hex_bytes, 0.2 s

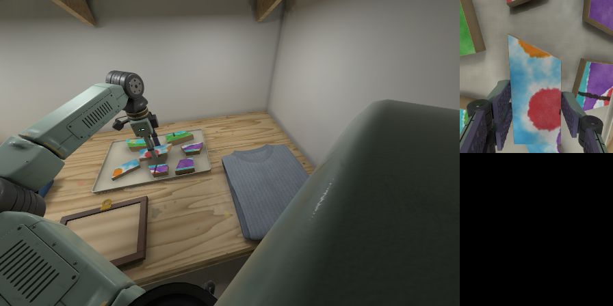R -292 424 470, 0 100 1, 32 1 -95, 51. Base. Camera 489, 0 69 73, 100 0 0

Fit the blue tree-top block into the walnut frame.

6859887178BE7C9802A6B800800800
